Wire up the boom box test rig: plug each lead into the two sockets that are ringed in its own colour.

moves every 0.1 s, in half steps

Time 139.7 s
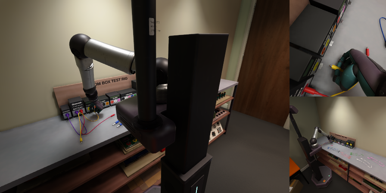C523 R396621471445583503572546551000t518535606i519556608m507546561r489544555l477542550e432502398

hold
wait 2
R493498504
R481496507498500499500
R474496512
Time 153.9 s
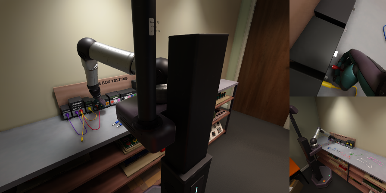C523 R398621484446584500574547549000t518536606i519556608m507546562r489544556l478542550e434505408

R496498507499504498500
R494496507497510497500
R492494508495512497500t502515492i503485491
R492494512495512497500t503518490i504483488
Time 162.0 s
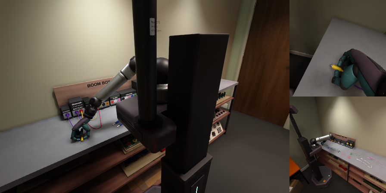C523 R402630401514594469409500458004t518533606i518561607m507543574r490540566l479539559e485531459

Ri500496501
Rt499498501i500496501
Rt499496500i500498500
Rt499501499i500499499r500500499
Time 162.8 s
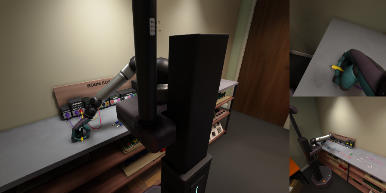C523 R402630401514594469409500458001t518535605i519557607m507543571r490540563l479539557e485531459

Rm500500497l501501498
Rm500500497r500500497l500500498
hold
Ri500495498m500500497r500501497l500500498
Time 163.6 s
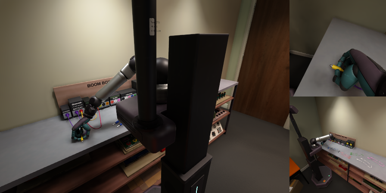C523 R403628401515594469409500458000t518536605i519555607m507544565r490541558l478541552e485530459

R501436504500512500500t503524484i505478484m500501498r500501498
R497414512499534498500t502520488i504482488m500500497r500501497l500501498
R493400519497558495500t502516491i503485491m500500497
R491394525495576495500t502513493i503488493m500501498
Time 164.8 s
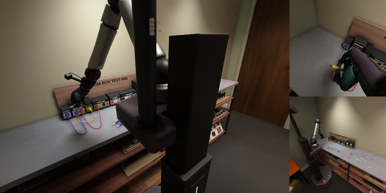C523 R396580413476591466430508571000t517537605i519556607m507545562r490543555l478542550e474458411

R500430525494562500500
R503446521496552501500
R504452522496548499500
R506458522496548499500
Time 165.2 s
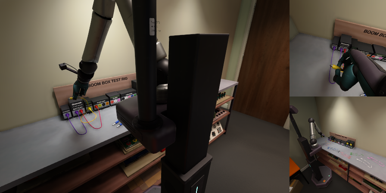C523 R396571418466590473456511589000t517537605i519556607m507545562r490543555l478542550e473451388

R506458522496546501500
R508460523498546501500
R513456530498552501500e472538343
R516452540497564503500t505524483i506477482e467556338
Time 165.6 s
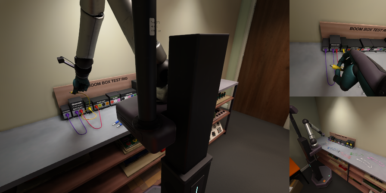C523 R397564422459589481483513598000t517537605i519556607m507545562r490543555l478542550e470453364

R525448552497574503500t505526481i506475480
R535450563497582505500
R543454572498586506500
R551466578498588508500
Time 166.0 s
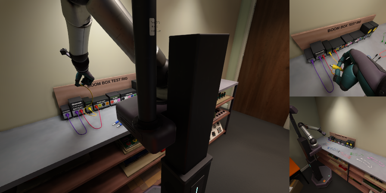C523 R402557433451587500529516594000t518537605i519556607m507545562r490543555l478542550e463466340

R558480586496588507500
R559500595494588507500
R558528601492580508500
R550564598488566507500
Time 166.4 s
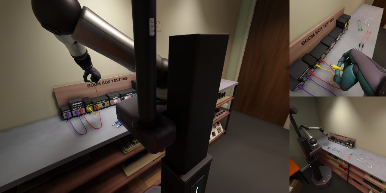C523 R411557450453586521569521569000t518537605i519556607m507545562r490543555l478542550e450482337

R538596591483544508500t504524483i505477482
R525620577481522509500t504521486i505480485
R515632566481508509500t503519488i504481487
R511638559480500511500t504522486i505479485e457522627
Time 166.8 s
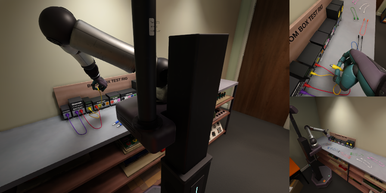C523 R415578463452586518577531556000t518536605i519556607m507545562r490543555l478542550e438487355

R508640556479496509500t504524483i506477482e464528635
R508640556478494511500t504527481i506475480e472534644
R506636555481494509500
R500628554483496510500
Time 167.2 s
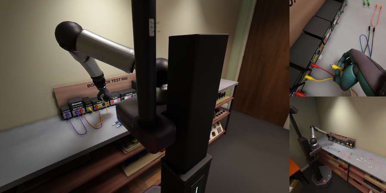C523 R415601472447584507573542553000t518537605i519556607m507545562r490543555l478542550e433493378

R488614551488496507500t505526481
R475598545491498504500
R469578537495498503500
R471556530
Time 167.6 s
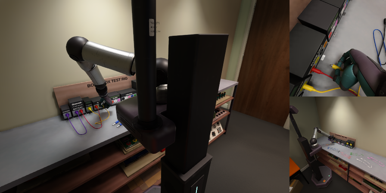C523 R411618479445583502572547552000t518537605i519556607m507545562r490543555l478542550e430504394

R480536520
Rt504525482i506476481
R497506503t504522486i505479485m500500499r500501499
R500498500t503518489i504482488m500501498r500501498l500501499
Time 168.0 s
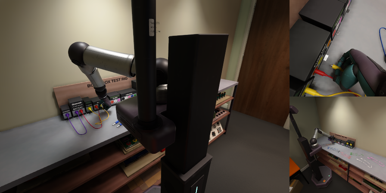C523 R408621481444583501571547552000t518537605i519556607m507545562r490544555l478542550e430509397

Rt502514492i503486491
Rt502512493i503487492m499500500r500500499
R502498501m500499501r500500501l501499501
R495498509
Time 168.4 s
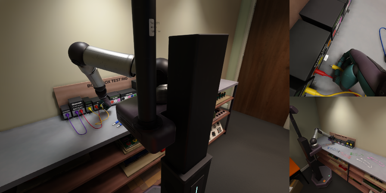C523 R408621481444583502571547552000t518535606i519556607m506545561r490544555l478542550e430509397

R491496518499500498500
R484496527497500497500
R484496529495500497500
R490498520
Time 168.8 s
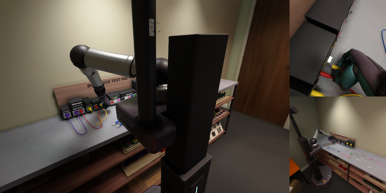C523 R406621486446584500572547551000t518535606i519556607m507545562r490544555l478542550e429512399

R497496512
hold
hold
hold
R499500502498498499500
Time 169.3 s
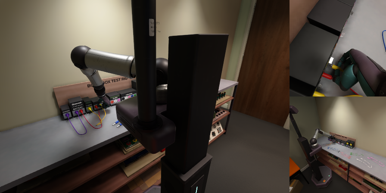C523 R405621486446584499572547551000t518535606i519556607m507545562r490544555l478542550e430513400

R498500506497498497500
R498500506497498497500
R498498508
R496498507
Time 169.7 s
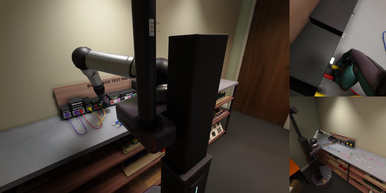C523 R404621487447585498572547551000t518535606i519556607m507545562r490544555l478542550e430514401

R496498507
R494496509498504499500
R494494509497510497500
R494494509495512497500t502515492i503486491m500500501
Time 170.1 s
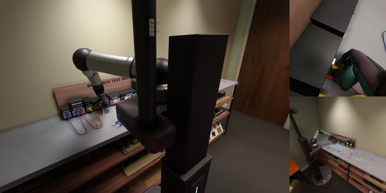C523 R404621489448585498575546548000t518535605i519556607m507545562r490544555l478542550e430516402

R493496511495512497500t503518490i504484489
R493496511497510497500t503520488i504482487
R490496514496508499500t504523486i505479485
R490494514498506499500t506525483i506477482
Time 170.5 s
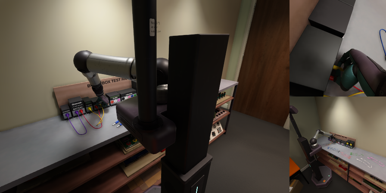C523 R403621489450586499578546542000t516536605i519556607m507545562r490544555l478542550e430518403

R490496516498504499500t506527481i506476480
R490496516t507527481
R490494516500502500500
R490492514500502500500i506475480
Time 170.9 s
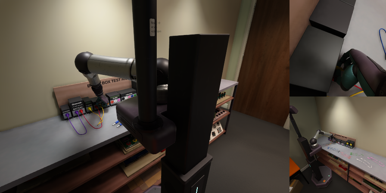C523 R402621490450587499579546540000t515537605i519556607m507545562r490544555l478542550e430520404

R491494512501500502500
R496496507505490503500e499496496
R501496502509482506500t507526481e497488487
R504498499509480506500
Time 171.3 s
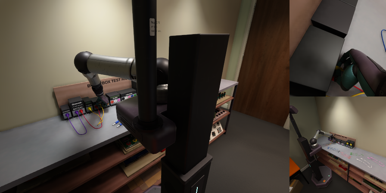C523 R402621490449586499576546545000t515537605i519556607m507545562r490544555l478542550e430519403

R505498497507486506500
R504498499503492503500
hold
hold
R502496499500498500500
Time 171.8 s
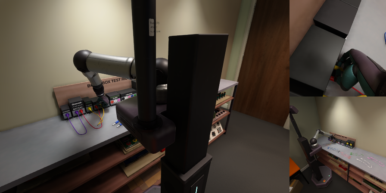C523 R402621490448585498574547549000t515537605i519556607m507545562r490544555l478542550e430518403

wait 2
Rt503514491i503486491
Rt499500500i500499500
Rt500498500i500502500
Rt500496500i500503500
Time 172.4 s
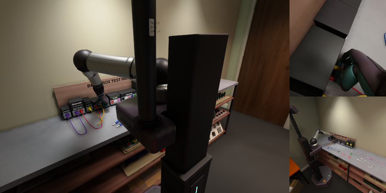C523 R402621490447585497573547550002t515535606i518559608m507545562r490544555l478542550e430517403

Rt500493501i499507499m500499503r500499502l500499501
Rt501492501i499507499m500499506r500497504l501498505
Rt502497501i499505500m500500507r500498504l500498504
Rt502500500i500501500m500500506r500498507l501498506
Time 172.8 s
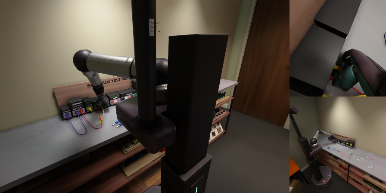C523 R402621490448585497573547550012t517528607i517565607m507544569r490541559l478540554e430517402

Rm500500505
Ri500499500m500499504l501500504
R504494501r500500502l500500502
R510486503r500500502
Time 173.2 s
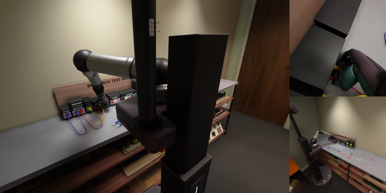C523 R402621490448585497573547550010t517529606i518565607m507543573r490540565l478539559e430517402

R521468499502504501500l500500501
R538448491502510499500
R560432477506524493500
R583426460508540488500
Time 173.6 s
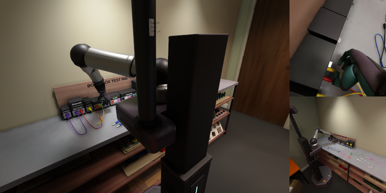C523 R409612489449586503578544544010t517529606i518565607m507543574r490540566l478539560e430511399

R608434459509554484500
R628448472509560482500
R641464492510562480500e489520458
R646474504508560479500e490534483
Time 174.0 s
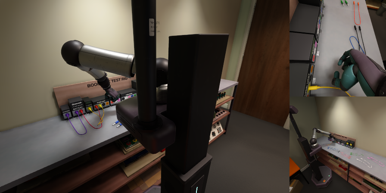C523 R430604485463590523593534517010t517529606i518565607m507543574r490540566l478539560e428508387

R647482509506560479500
R646488511504560478500
R646498511502560478500
R646506512500560477500
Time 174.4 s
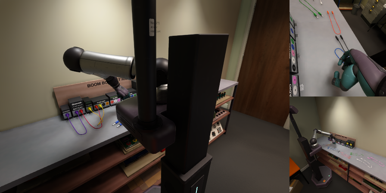C523 R455603487485593534596522485010t517529606i518565607m507543574r490540566l478539560e427514389

R644518512497560479500
R644526512496558478500e512564578
R642532511493558479500e521566591
R640536511493558481500
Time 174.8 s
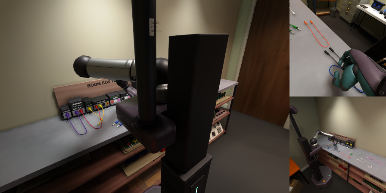C523 R480607490508594533587509452010t517529606i518565607m507543574r490540566l478539560e429524402

R630546510492554483500
R611560509493544486500
R579566505494532490500
R545560502
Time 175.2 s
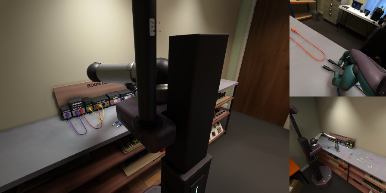C523 R498617491523594526573501432010t517529606i518565607m507543574r490540566l478539560e435534417

R519544499
R504524499
hold
hold
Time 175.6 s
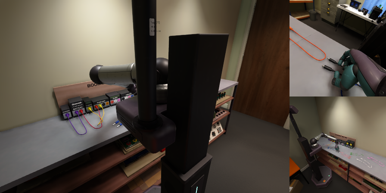C523 R499621491524594525572500431010t517529606i518565607m507543574r490540566l478539560e437538420

R502500499
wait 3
R510510517500506500500
R520520532500512500500e530528541
R524530540500514500500
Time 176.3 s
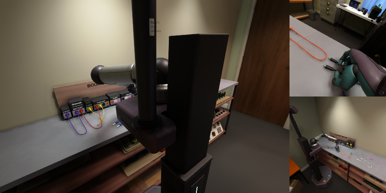C523 R500623493525594524570500429010t517529606i518565607m507543574r490540566l478539560e439539422

R520534532500512500500
R512536518
R506532508
R504522501
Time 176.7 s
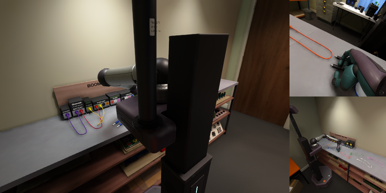C523 R503628497526594523566500425010t517529606i518565607m507543574r490540566l478539560e444544428

hold
hold
R501502498
hold
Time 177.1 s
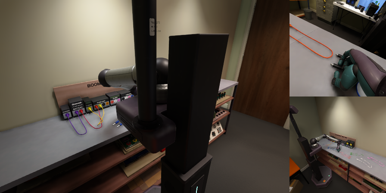C523 R503629497526594523566500425009t518530606i518564607m507543574r490540566l478539560e444545429

hold
Rt500504501i501496501
hold
Ri501495500
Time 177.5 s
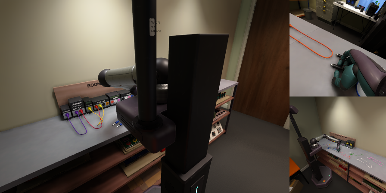C523 R502629497526594523566500425006t518532606i518562608m507543574r490540566l478539560e444545428

Rt499503500i500495500
Ri500495500
Rt499498500i500495500
Rt500499499i500499499
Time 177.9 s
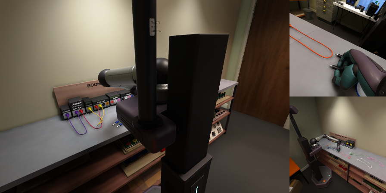C523 R503629497526594523566500425002t518533606i518557608m507543574r490540566l478539560e444545428

Rt500502498i500498498m500500499r500500498l501500499
Rt501506498i501497498m500500497r500500497l501500497
Ri501496498
Ri501495498m500500497r500500497l501500497
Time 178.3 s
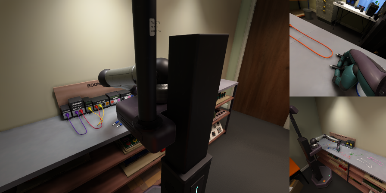C523 R502630497526594523566500425001t518534605i519557607m507543571r490540563l479539557e444545428

Rt500505498m500500497r500500497l501501498
Ri501494498m500500497l501501498
Rm500500497r500500497l500500498
hold
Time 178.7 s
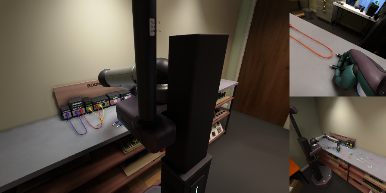C523 R502630497526594523566500425000t518535605i519556607m507543568r490540560l479540555e444545428

Rm500500497r500501497l500500498
Rt500508497i501492497
R502492501t502517491i503484490m500501498l500501499
R502480501t503525483i505477482r499502499
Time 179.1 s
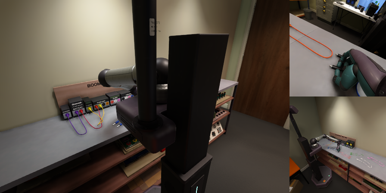C523 R502630497526594523566500425000t518535606i519556607m507544565r490541558l479540553e444545428

R498458499500498500500m500501499l500501499
R492436498501492502500t503522486i505479486m500501498r500501498l500501498
R472412497505478505500t502518490i504483489m500500497r500501498
R450396495508462510500t502514493i503486492m500501498r500501498l500501498e446424430
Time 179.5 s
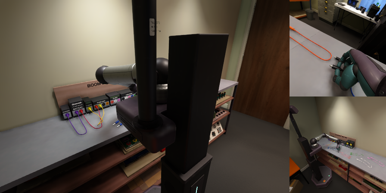C523 R501621497524594525569501428000t518536606i519556608m507545562r490542556l478541551e441538426

R425390494511448513500t502513493i503487492l500501499
R410392496512440516500
R395404499512436518500
R384420502509434519500
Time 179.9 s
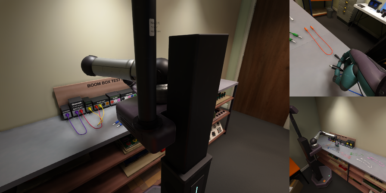C523 R486603497505593536588512455000t518535606i519556608m507546562r490543555l478542550e432523410

R373440503507436521500e482422421
R367458503505436520500e491434435
R364478496503434521500e496440445
R363498486503434521500
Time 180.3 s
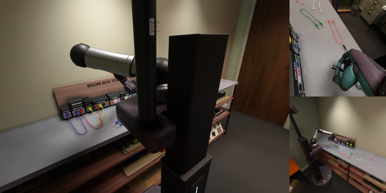C523 R462594498480591536597524491000t518535606i519556608m507546562r490543555l478542550e430510398

R370524469500434523500
R378546453498436522500
R387562443494436521500t501515492i503486491m500500501r500500501l500500501
R390566441492438521500t502518489i504483488
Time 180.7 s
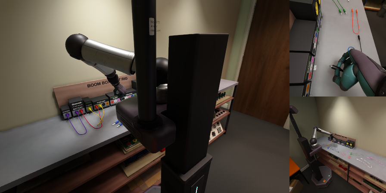C523 R440601491458588523589536526000t518535606i519556608m507546562r490543555l478542550e431501393

R396570449493442519500t503521487i505481486e516476527
R403570461494450515500t503523485i505479484
R417570486495466511500t504525482i506477481
R432568506496480507500t504527480i506475479
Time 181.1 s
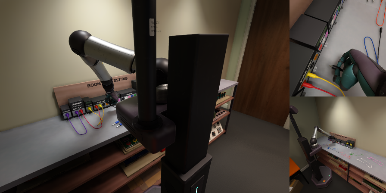C523 R422612483446584505574545550000t518536606i519556608m507546562r490543556l478542551e433499398

R454556519
R470542519
R487524511
R495510505t503524484i505477482r500500499
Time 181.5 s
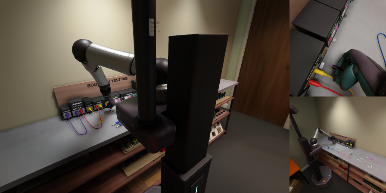C523 R415621486444583502572547552000t518536606i519556608m507546562r490543556l478542551e432507402

Rt503520487i505480485m500500498r500501498l500500499
Rt502516491i503483489
Rt502513493i503486492
Rm500500501r499500500l501500500
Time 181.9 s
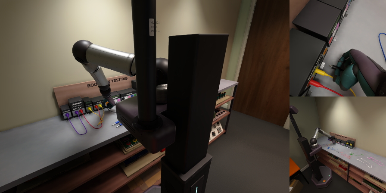C523 R415621486444583502571547552000t518536606i519556608m507546561r490544554l477542550e431508402

hold
R503498503
R496498514499502498500i503487491r500500501
R491496525497504497500
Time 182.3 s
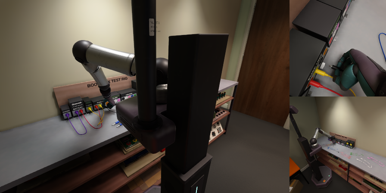C523 R415621487444583502572547552000t518535606i519556608m507546562r489544555l478542550e431508402

R486496529495504497500
R486496527495504497500
R490496520
R492496514
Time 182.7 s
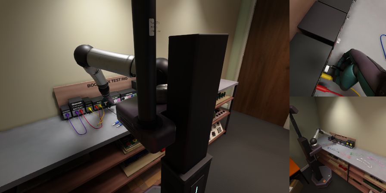C523 R412621491446584501574547549000t518535606i519556608m507546562r490544555l478542550e431512404

R495496511
R495498511500502500500
R495498509498506499500
R494498509496510499500
